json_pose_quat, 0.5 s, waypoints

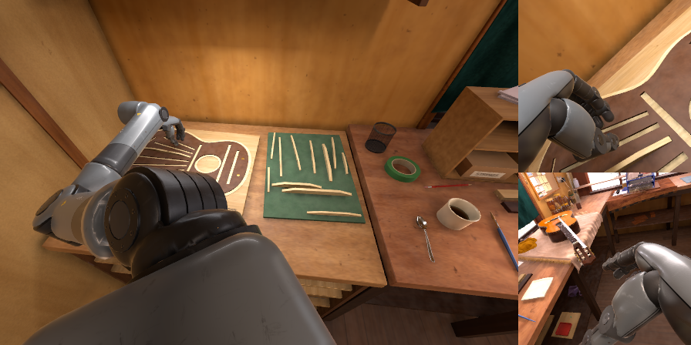R 416 -426 1244, 47 60 -65, 77 -64 -3, 96, tips 17 -13 122, 29 106 123, 6 107 125, -18 107 121. L 102 803 936, 4 4 -100, -68 -74 -6, 16, tips 17 -30 124, 25 -62 124, 6 -63 125, -13 -40 66. Base. Head 62 48. Camera 86 69 1477, 31 59 -75, 89 -46 0
{"right": {"position": [0.416, -0.426, 1.244], "rotation": [0.191, -0.824, -0.379, -0.375], "gripper": 0.096, "thumb": [0.017, -0.013, 0.122], "index": [0.029, 0.106, 0.123], "middle": [0.006, 0.107, 0.125], "ring": [-0.018, 0.107, 0.121]}, "left": {"position": [0.102, 0.803, 0.936], "rotation": [0.025, -0.931, 0.363, -0.013], "gripper": 0.016, "thumb": [0.017, -0.030, 0.124], "index": [0.025, -0.062, 0.124], "middle": [0.006, -0.063, 0.125], "ring": [-0.013, -0.040, 0.066]}, "base": [0.000, 0.000, 0.000], "head": [1.091, 0.843]}

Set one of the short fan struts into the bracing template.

{"left": {"position": [0.292, 0.728, 0.935], "rotation": [0.027, -0.941, 0.337, -0.012], "gripper": 0.015, "thumb": [0.017, -0.031, 0.124], "middle": [0.006, -0.063, 0.124]}, "base": [0.000, 0.000, -0.001]}
